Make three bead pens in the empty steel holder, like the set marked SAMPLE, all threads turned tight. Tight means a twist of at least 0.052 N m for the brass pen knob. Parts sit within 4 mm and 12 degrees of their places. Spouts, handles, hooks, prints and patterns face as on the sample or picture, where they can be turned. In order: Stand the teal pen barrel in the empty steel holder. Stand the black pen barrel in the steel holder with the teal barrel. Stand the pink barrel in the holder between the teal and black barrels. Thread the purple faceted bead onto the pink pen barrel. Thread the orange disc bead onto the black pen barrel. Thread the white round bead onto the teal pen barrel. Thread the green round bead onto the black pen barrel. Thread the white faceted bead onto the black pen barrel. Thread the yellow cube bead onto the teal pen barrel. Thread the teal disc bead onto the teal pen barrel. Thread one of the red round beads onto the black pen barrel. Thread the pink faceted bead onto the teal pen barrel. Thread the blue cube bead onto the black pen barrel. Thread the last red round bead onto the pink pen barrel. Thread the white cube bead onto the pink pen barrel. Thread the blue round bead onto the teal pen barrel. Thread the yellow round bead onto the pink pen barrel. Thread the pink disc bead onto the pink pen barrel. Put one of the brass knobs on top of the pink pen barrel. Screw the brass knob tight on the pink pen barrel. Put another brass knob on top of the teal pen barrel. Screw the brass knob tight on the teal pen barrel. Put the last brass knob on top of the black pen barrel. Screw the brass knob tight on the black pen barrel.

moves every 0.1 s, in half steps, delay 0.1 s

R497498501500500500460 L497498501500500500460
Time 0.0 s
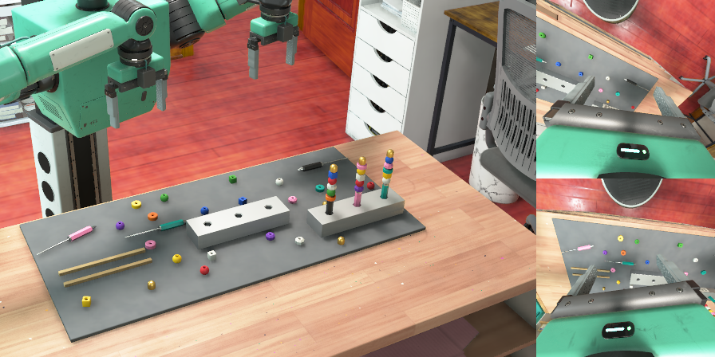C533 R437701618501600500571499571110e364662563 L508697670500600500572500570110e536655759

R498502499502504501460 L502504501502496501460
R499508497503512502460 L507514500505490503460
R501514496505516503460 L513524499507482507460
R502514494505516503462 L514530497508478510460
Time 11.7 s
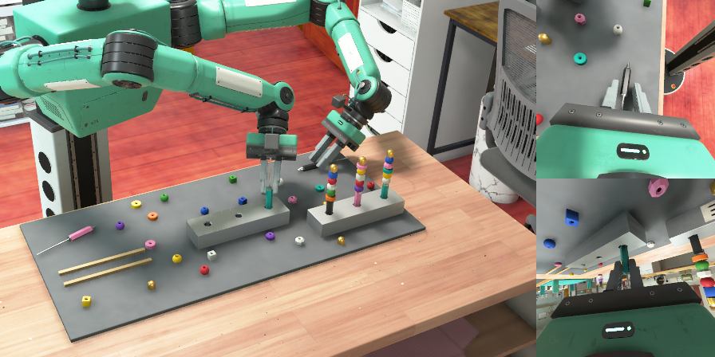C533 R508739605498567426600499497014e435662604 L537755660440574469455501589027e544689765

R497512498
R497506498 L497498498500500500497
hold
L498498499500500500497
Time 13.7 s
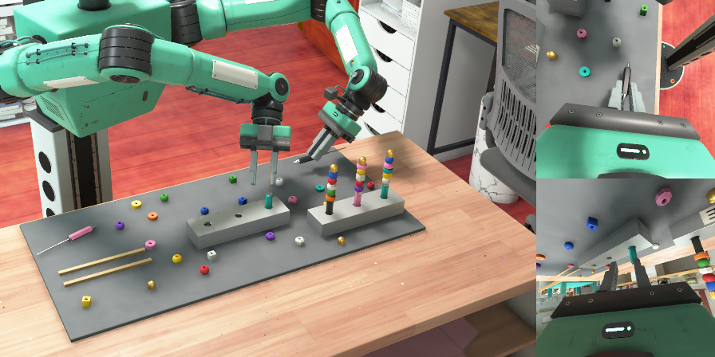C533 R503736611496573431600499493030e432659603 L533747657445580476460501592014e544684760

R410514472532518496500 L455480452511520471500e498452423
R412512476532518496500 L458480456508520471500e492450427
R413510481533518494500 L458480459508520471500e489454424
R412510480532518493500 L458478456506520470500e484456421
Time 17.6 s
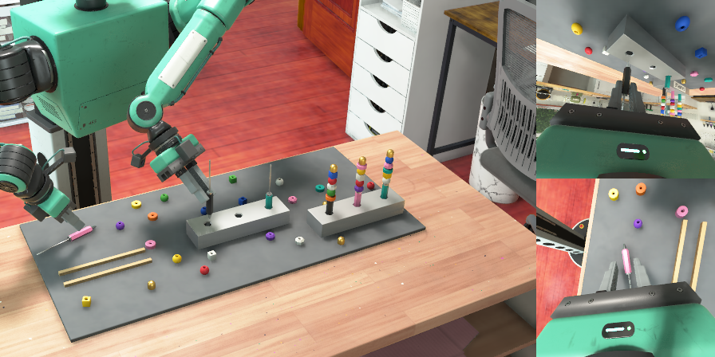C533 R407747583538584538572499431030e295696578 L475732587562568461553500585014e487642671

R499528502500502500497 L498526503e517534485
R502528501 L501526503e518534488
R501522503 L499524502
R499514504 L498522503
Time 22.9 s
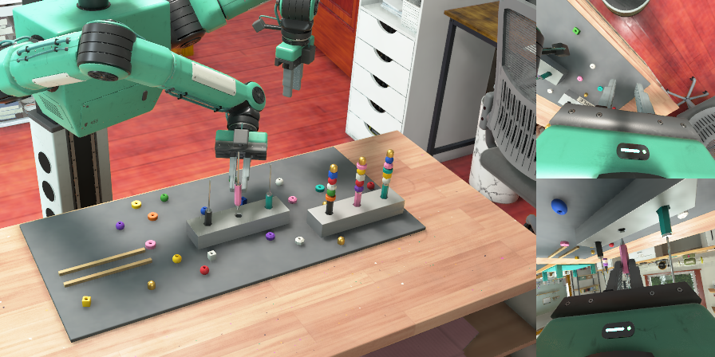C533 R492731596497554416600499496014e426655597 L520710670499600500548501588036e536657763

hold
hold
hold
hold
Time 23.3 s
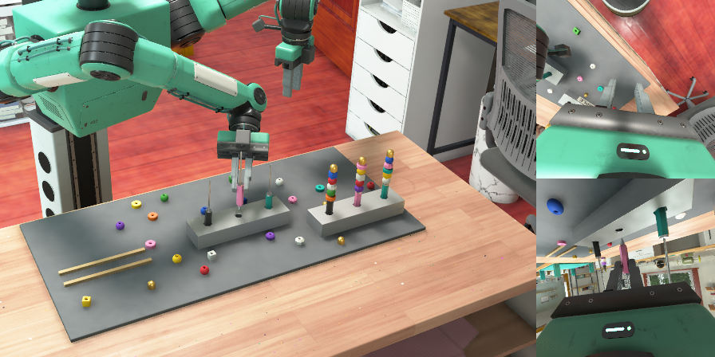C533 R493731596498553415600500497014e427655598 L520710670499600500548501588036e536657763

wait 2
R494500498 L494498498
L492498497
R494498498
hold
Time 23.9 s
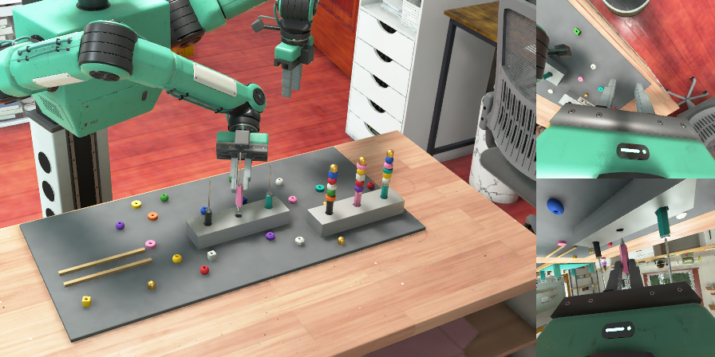C533 R492732596498553416600500497014e427655598 L519710670499600500548501588036e536657762

hold
R497510501
R497522501
R497526501
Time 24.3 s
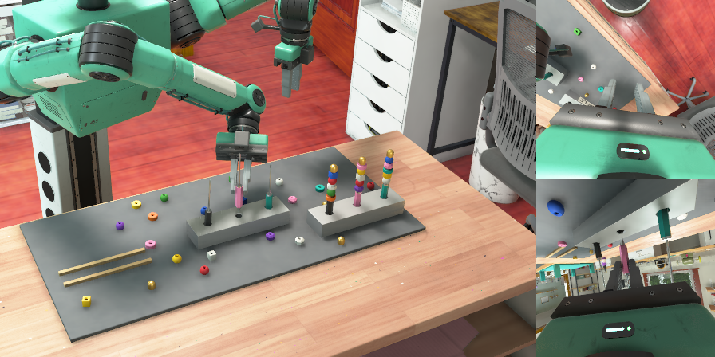C533 R492733596498553416600500497014e427655598 L519710670499600500548501588036e536657762

R497524501
R496524499
R496524499
R497522501
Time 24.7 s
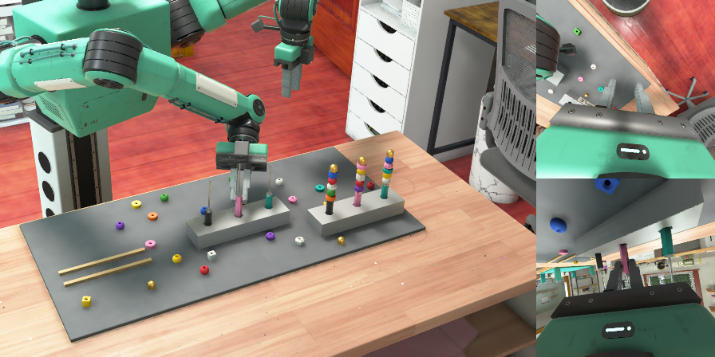C533 R492739596498553416600500497014e429659598 L519710670499600500548501588036e536657762

R497520501
R497514501
R496506499
hold
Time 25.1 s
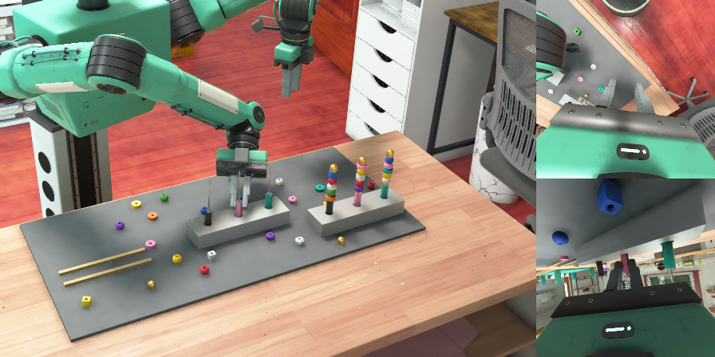C533 R492743596498553415600500497014e430662598 L520711670499600500548501588036e536657762

R496500499
hold
hold
R498500499500502500513
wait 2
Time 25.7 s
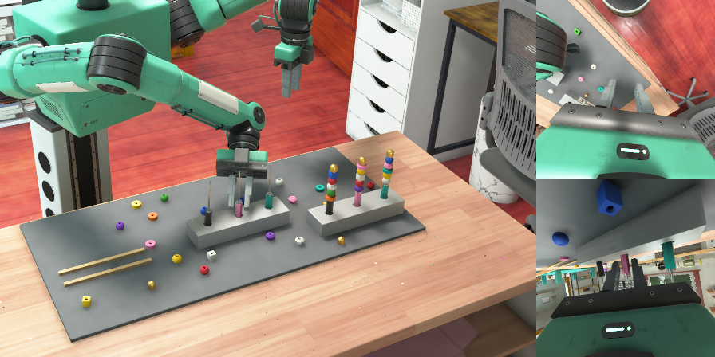C533 R492743596497553415600500496027e431662598 L519710670499600500548501588036e536657762

hold
R495494507 L496496492500496500497
R496486519 L493496478500492500500
R490478535506498499512 L492498455501484498497
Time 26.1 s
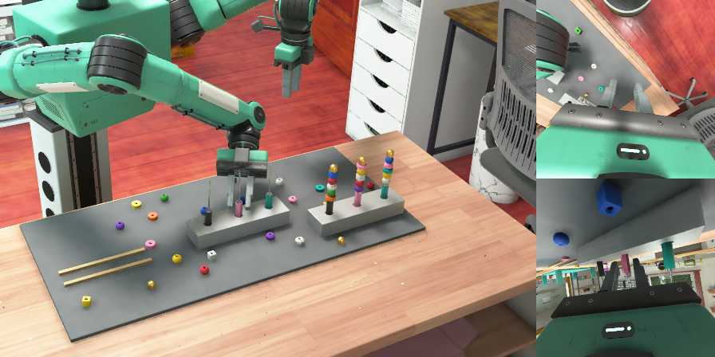C533 R492742597497553415600500496027e431662598 L519710668499600500546501589033e536657762

R478474546513496499500 L489498429501474498500
R462482537523494499500 L485498409500466500500e492470407
R448500515530492499500 L484498401500464500500e486470400
R441512498536492501500 L485496399498462499500e484476401
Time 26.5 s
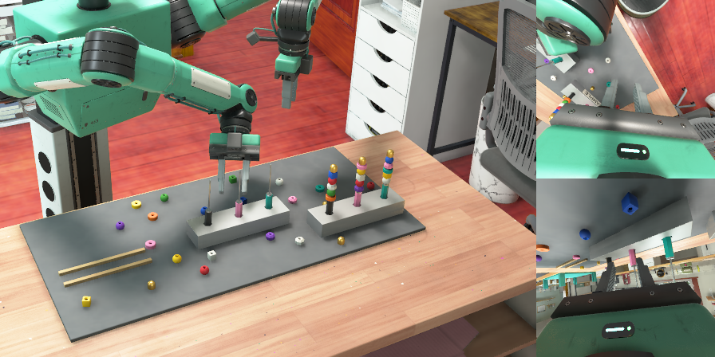C533 R487739605500563422600499500039e427658596 L517711652499600500527500596030e535651747

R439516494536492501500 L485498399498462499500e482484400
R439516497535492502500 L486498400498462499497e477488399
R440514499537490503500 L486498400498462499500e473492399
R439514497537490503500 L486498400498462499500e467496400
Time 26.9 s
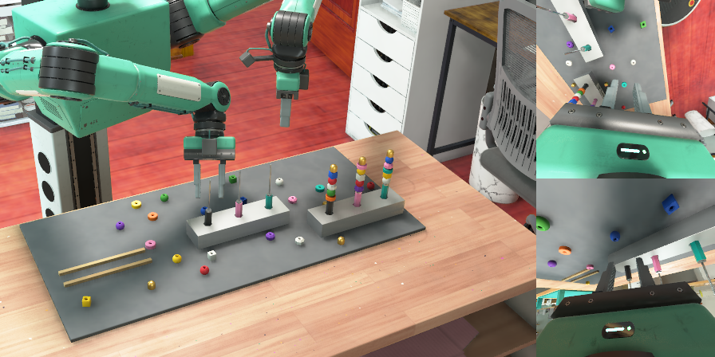C533 R475742604504581442600499507039e412658582 L514710630499600500499500600027e531647726

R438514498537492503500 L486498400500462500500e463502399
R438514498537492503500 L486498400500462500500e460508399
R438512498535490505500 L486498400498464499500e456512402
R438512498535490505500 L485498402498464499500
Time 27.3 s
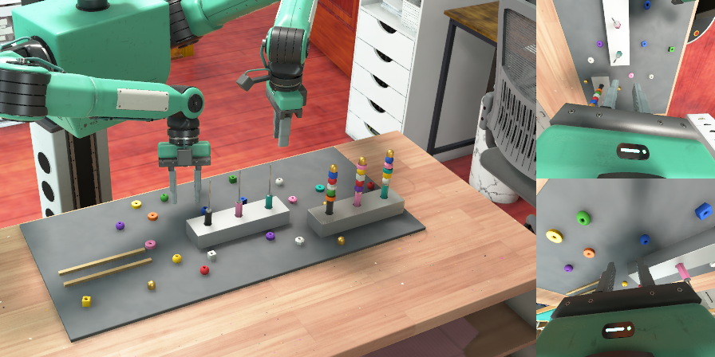C533 R462745603506594466599499514039e392663569 L512711608499600500471499596027e523646705

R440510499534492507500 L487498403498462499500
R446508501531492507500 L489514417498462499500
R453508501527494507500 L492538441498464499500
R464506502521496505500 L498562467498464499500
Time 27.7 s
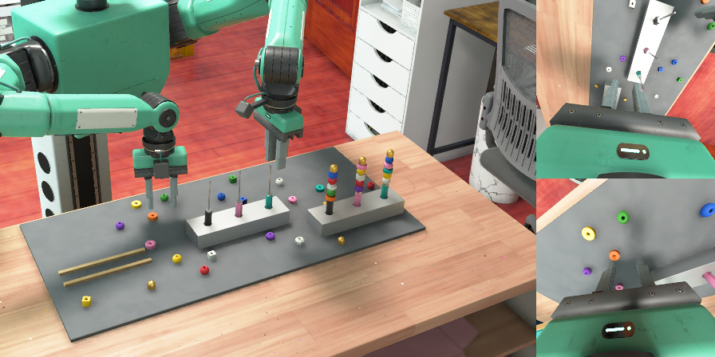C533 R449748602503599490598499520039e373670561 L508713589499600500445500584027e512651685

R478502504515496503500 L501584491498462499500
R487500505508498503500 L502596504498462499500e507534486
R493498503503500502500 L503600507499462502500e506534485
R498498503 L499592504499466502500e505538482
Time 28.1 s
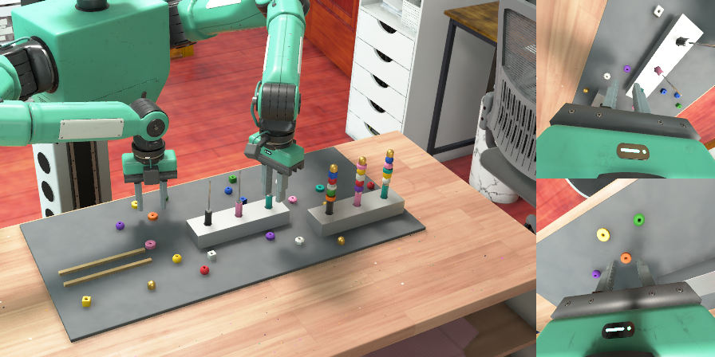C533 R445749603501600500597499522039e365674559 L509732586500600499424500565027e512658679

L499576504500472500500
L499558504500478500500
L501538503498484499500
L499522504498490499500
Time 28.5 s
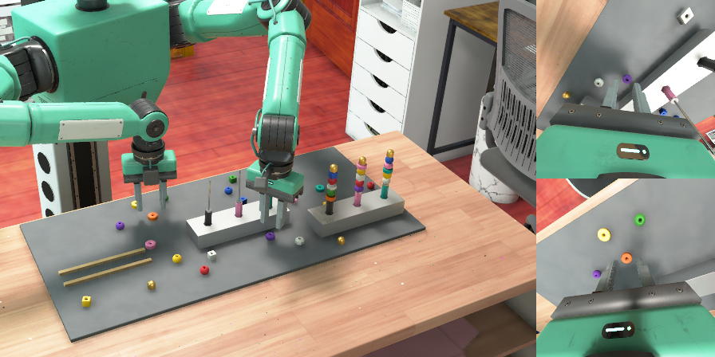C533 R444749602501600500597499522039e364674559 L509747586499600499413499549027e513664677

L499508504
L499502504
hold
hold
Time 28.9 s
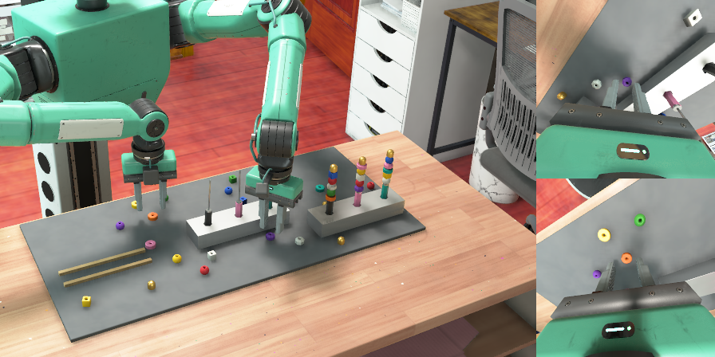C533 R444749602501600500597499522039e364674559 L508750586500600499411500546027e513665676

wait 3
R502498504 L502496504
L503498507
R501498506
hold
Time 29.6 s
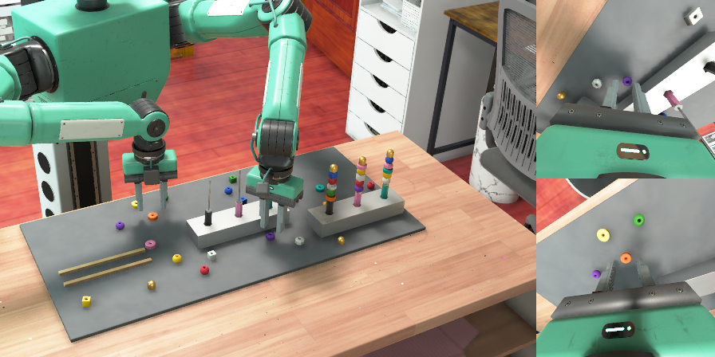C533 R445749603501600500597499522039e365674559 L509750586500600499411500546027e513665677

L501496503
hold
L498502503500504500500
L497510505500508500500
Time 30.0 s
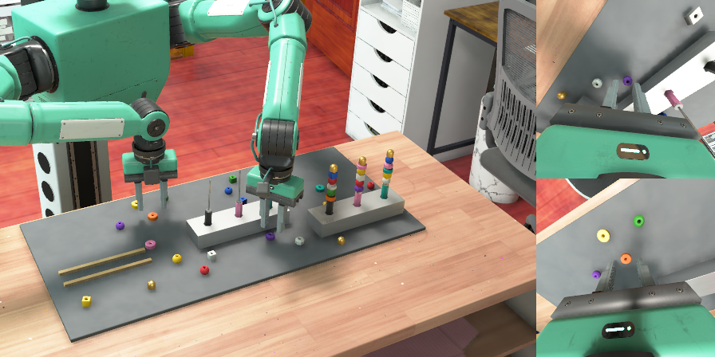C533 R445749603501600500597499522039e365674559 L509750586500600499411500546027e513665677

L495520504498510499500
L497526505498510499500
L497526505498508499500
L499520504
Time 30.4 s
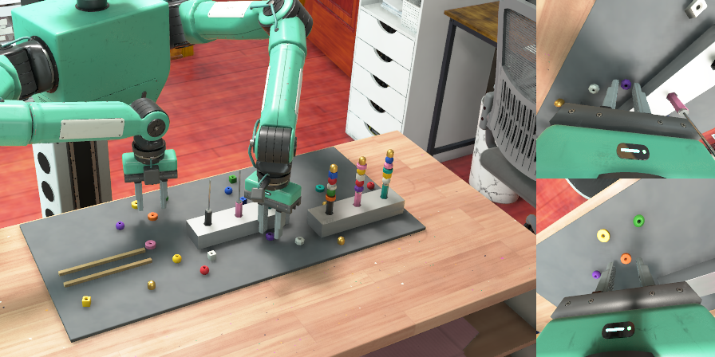C533 R445749603501600500597499522039e365674559 L508754587500600498415501553027e514667676

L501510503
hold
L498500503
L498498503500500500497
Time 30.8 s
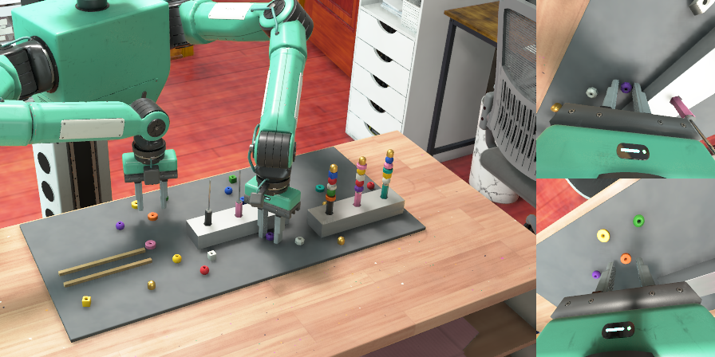C533 R445749603501600500597499522039e365674559 L508757586500600498415501553027e514668676

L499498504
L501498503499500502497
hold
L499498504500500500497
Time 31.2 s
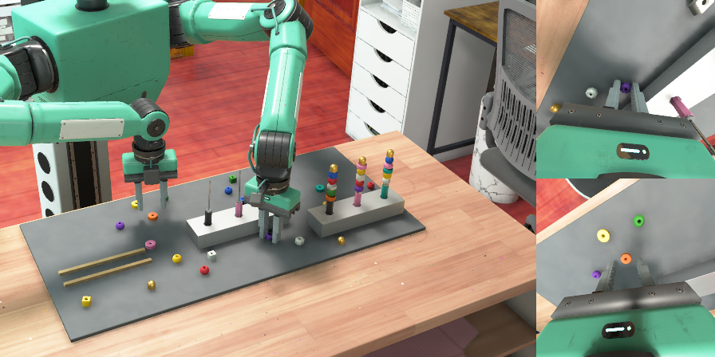C533 R445749603501600500597499522039e365674559 L508757586500600498415501553021e514669676

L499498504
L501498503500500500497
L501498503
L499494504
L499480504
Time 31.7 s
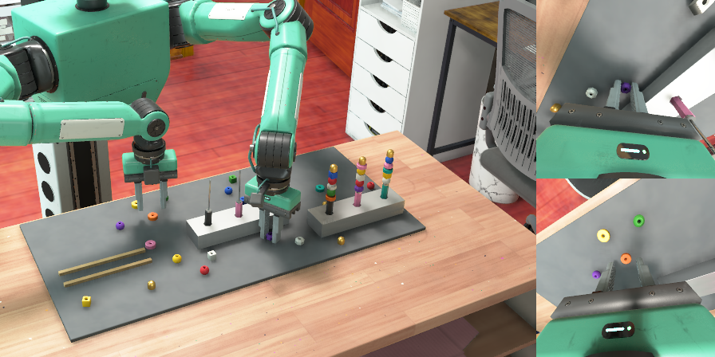C533 R445749603501600500597499522039e365674559 L508757587500600498415501553019e514669676

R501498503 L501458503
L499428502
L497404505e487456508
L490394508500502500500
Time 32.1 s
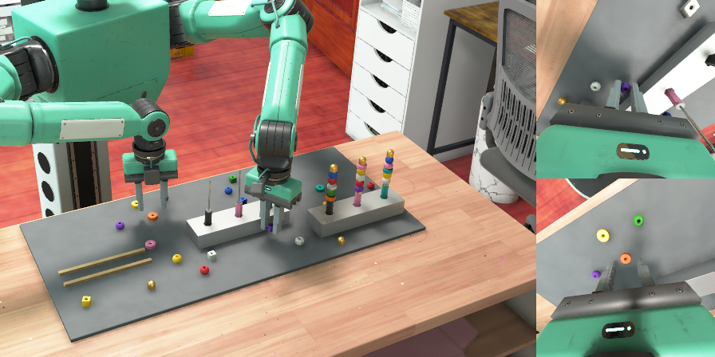C533 R445749603501600500597499522039e365674559 L508748587500600498415501553019e514665678

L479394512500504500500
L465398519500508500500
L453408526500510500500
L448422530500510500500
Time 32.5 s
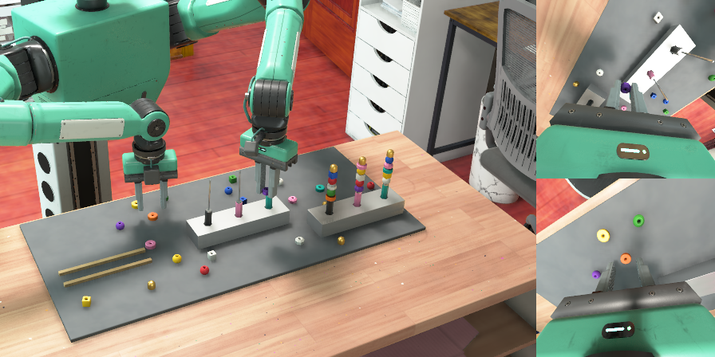C533 R445749603501600500597499522039e365674559 L504726589500600498417501556019e511653683

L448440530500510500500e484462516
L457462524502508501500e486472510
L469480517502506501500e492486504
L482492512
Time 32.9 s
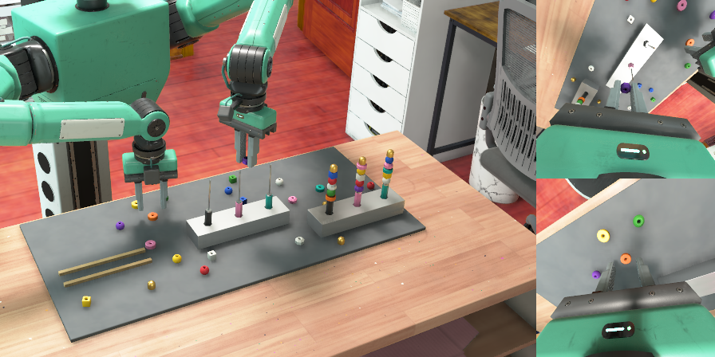C533 R445749603501600500597499522039e365674559 L493713594500600498421501562019e508643687

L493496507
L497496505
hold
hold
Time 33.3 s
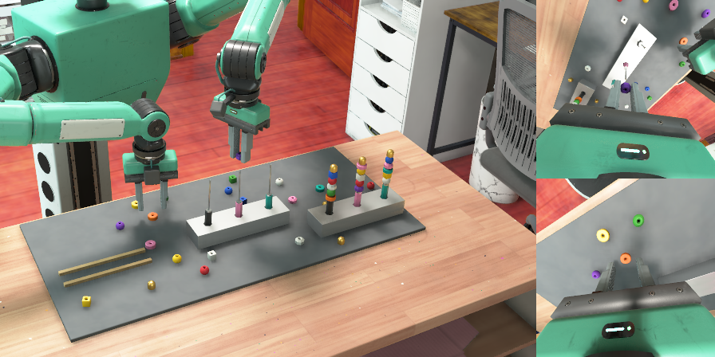C533 R445749603501600500597499522039e365674559 L491712595500600499422501563019e508642688

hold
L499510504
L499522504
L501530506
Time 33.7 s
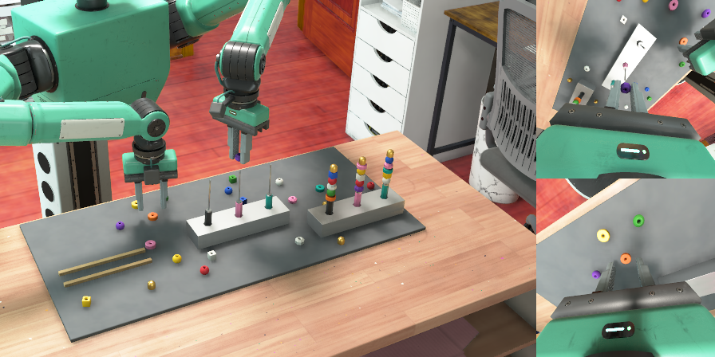C533 R445749603501600500597499522039e365674559 L490714595500600499422501563019e508642688

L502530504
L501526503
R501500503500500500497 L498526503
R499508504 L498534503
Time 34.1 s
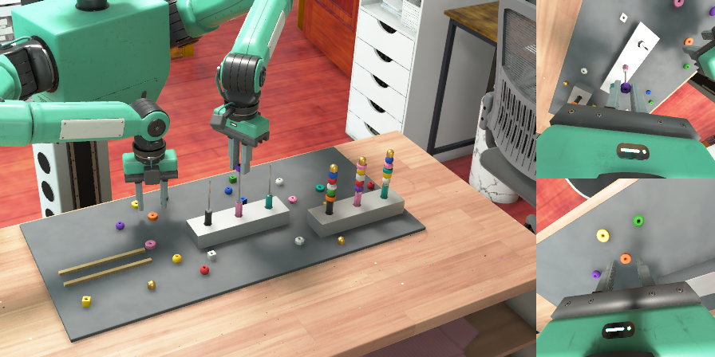C533 R445749603501600500597499522038e365674559 L491720595499600499422501563019e509645687

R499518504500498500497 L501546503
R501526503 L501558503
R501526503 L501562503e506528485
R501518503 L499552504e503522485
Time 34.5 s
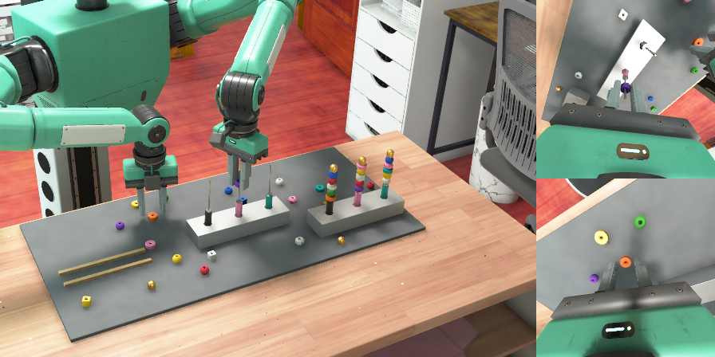C533 R445753603501600501597499523033e366676559 L490731595500600499422501563019e511649685

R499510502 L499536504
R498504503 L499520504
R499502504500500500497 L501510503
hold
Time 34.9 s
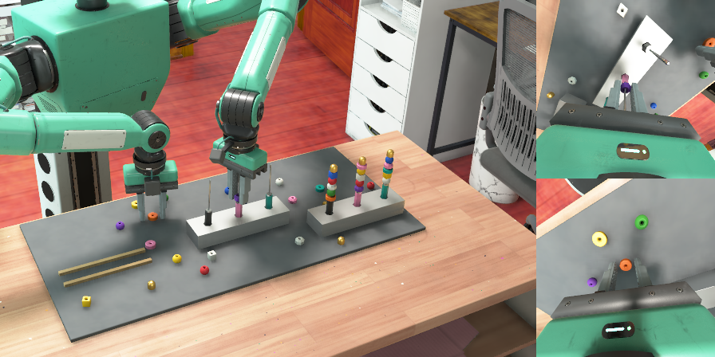C533 R445756603501600501597499523032e366678558 L490739595500600499422501563019e512652683

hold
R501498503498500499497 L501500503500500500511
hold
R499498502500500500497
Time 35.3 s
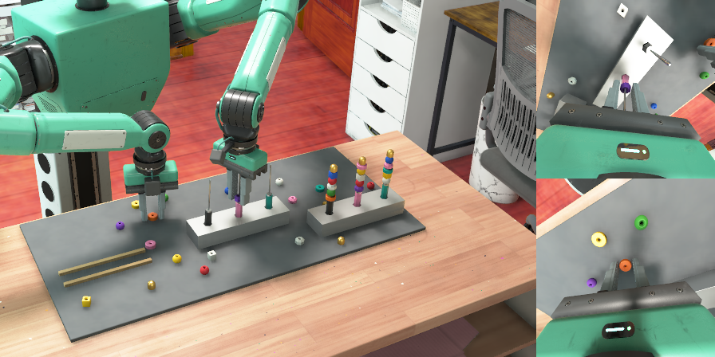C533 R445756603501600500597499523027e367678558 L490739595499600499422500563030e512652683

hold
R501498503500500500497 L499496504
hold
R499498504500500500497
